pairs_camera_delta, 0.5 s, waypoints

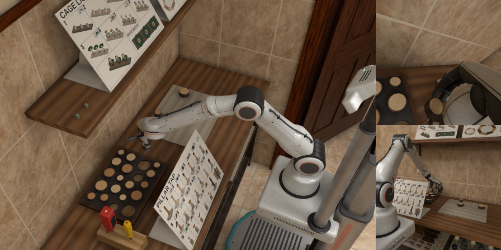R -198 85 1848, -2 65 76, -29 -73 61, 35, tips 22 39 177, 34 95 178, 9 95 178, -15 61 79, -31 59 72. Base. Camera 1523, 1 -67 -74

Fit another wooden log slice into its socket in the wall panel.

position x=-27 y=+90 z=-73 rotation rx=-0.2 ry=+9.1 rz=+9.4 grip=-14 thumb thumb_x=+1 thumb_y=+11 thumb_z=-2 index index_x=+0 index_y=-5 index_z=-1 middle middle_x=+0 middle_y=-6 middle_z=-2 ring ring_x=+0 ring_y=+0 ring_z=+0 little little_x=+1 little_y=+0 little_z=+0 | base forward=+0 left=+0 turn_left=+0.0
